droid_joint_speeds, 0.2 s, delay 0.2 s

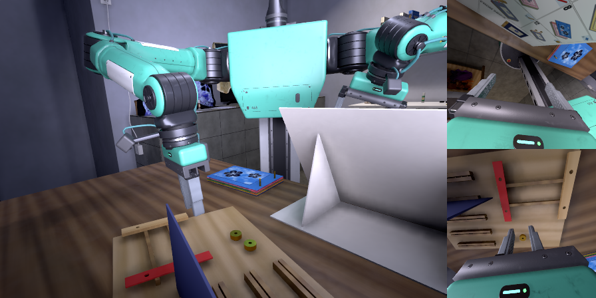R joints 95 30 -111 89 -81 67 102, 632 -127 104, -2 10 -100, -72 -69 -5, 31. L joints 100 63 -104 132 118 -81 49, 343 217 206, -40 -23 -89, -20 -93 33, 110. Torso joints 594. Base. Camera 1034 52 312, -94 -27 -23, -26 96 -7

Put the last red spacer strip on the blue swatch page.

[-0.13, -0.13, -0.04, -0.21, -0.06, -0.05, 0.01, 0.72, 0.00, 0.00, 0.00, 0.00, 0.00, 0.00, 0.00, 0.00, 0.000, 0.000, 0.000, 0.00]
